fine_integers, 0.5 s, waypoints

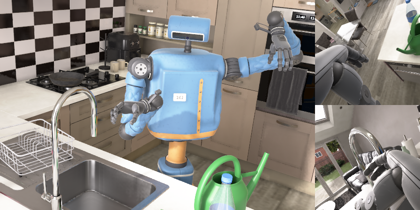R 435 -380 355, 88 -35 -32, -28 -93 25, 52, tips 17 12 123, 27 81 125, 6 81 125, -16 81 121. L 339 324 564, 0 0 -100, -100 0 0, 96, tips 17 13 122, 29 -106 123, 6 -107 125, -18 -107 121. Camera 1851 -603 935, -91 23 -34, 22 97 7
43487,-37994,35452,22826,-1284,15540,5217,1672,1247,12345,2666,8093,12460,560,8135,12468,-1567,8126,12072,33889,32360,56439,22215,-22179,-16,9600,1688,1264,12196,2906,-10598,12349,560,-10690,12459,-1799,-10701,12100

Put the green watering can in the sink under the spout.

50266,-30597,35242,24658,6550,14677,5217,1683,1206,12375,2687,8086,12463,560,8147,12432,-1557,8211,12071,33873,32332,56464,22223,-22191,-15,9600,1688,1264,12196,2906,-10597,12349,560,-10690,12459,-1799,-10701,12100
